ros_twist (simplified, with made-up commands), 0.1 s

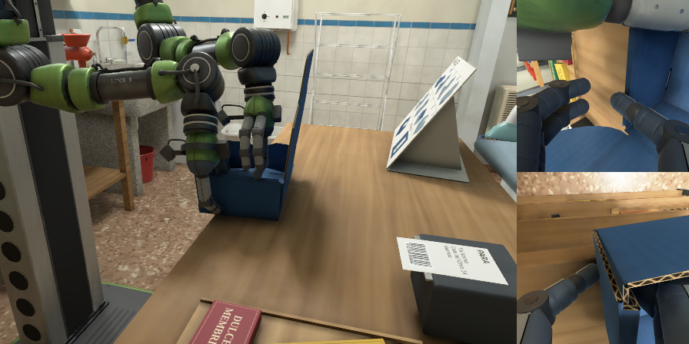R 484 -175 881, 14 18 -97, -8 98 17, 4, tips 0 -10 143, 12 11 144, -12 11 145. L 558 -175 966, 15 -76 -63, 7 65 -76, 19, tips 0 16 144, 12 -20 146, -12 -21 146. Base. Camera 715 -779 1206, -23 90 -37, 97 25 3

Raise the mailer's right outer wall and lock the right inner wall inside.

right_twist: {linear: {x: 0.002, y: 0.000, z: 0.003}, angular: {x: 0.00, y: 0.00, z: 0.00}}
right_gripper: {position: 0.003}
right_thumb: {thumb_x: 0.000, thumb_y: -0.032, thumb_z: 0.011}
right_index: {index_x: 0.000, index_y: 0.051, index_z: 0.020}
right_middle: {middle_x: 0.000, middle_y: 0.051, middle_z: 0.020}
left_twist: {linear: {x: 0.000, y: 0.000, z: 0.000}, angular: {x: 0.00, y: 0.00, z: 0.00}}
left_gripper: {position: 0.057}
left_thumb: {thumb_x: 0.000, thumb_y: 0.000, thumb_z: 0.000}
left_index: {index_x: 0.000, index_y: 0.000, index_z: 0.000}
left_middle: {middle_x: 0.000, middle_y: 0.000, middle_z: 0.000}
cmd_vel: {linear: {x: 0.000, y: 0.000}, angular: {z: 0.00}}
